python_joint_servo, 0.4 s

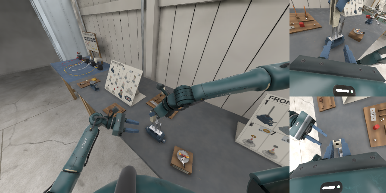R joints 114 46 -126 125 -115 39 51, 456 -107 176, 44 38 -81, 65 -76 0, 23. L joints 21 8 -17 89 -99 84 -72, 440 -15 95, -8 -94 -34, -99 10 -2, 40. Torso joints 447. Base. Camera 115 -12 548, 79 -11 -60, -14 -99 0
right.servo_j([1.998, 0.805, -2.199, 2.174, -2.004, 0.672, 0.883])
right.gripper.move(0.023)
left.servo_j([0.359, 0.137, -0.303, 1.550, -1.725, 1.467, -1.254])
left.gripper.move(0.040)
torso.move(0.447)
base.move(0.000, 0.000, 0.000)

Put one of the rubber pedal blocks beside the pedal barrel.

right.servo_j([1.911, 0.816, -2.166, 2.167, -2.084, 0.686, 0.905])
right.gripper.move(0.000)
left.servo_j([0.359, 0.136, -0.303, 1.550, -1.725, 1.467, -1.255])
